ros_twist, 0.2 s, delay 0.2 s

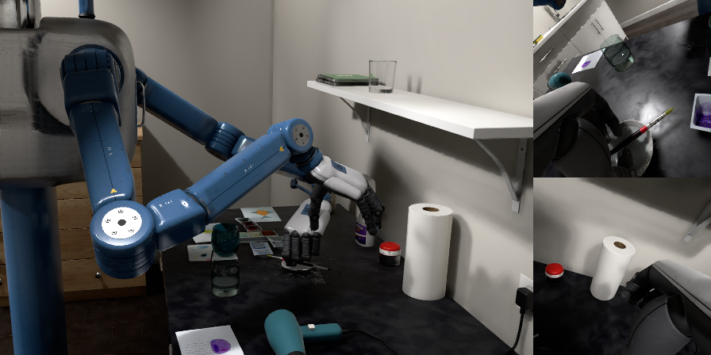R 661 -395 217, 11 24 -96, 97 -22 6, 114, tips 21 -1 177, 30 134 178, 5 134 178, -18 134 173, -39 134 152. L 618 -171 17, -1 0 -100, 70 71 0, 10, tips 25 -44 155, 25 -90 157, 9 -62 105, -14 -57 93, -31 -56 85. Camera 182 -1675 663, 21 95 -24, 98 -21 2

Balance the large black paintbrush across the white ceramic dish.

right_twist: {linear: {x: 0.000, y: 0.000, z: 0.000}, angular: {x: 0.00, y: 0.00, z: 0.00}}
right_gripper: {position: 0.114}
right_thumb: {thumb_x: 0.000, thumb_y: 0.000, thumb_z: 0.000}
right_index: {index_x: 0.000, index_y: 0.000, index_z: 0.000}
right_middle: {middle_x: 0.000, middle_y: 0.000, middle_z: 0.000}
right_ring: {ring_x: 0.000, ring_y: 0.000, ring_z: 0.000}
right_little: {little_x: 0.000, little_y: 0.000, little_z: 0.000}
left_twist: {linear: {x: -0.007, y: 0.031, z: 0.135}, angular: {x: 0.00, y: 0.00, z: 0.00}}
left_gripper: {position: 0.033}
left_thumb: {thumb_x: -0.012, thumb_y: 0.036, thumb_z: 0.040}
left_index: {index_x: -0.011, index_y: -0.032, index_z: 0.040}
left_middle: {middle_x: 0.000, middle_y: 0.000, middle_z: 0.000}
left_ring: {ring_x: 0.000, ring_y: 0.000, ring_z: 0.000}
left_little: {little_x: 0.000, little_y: 0.000, little_z: 0.000}
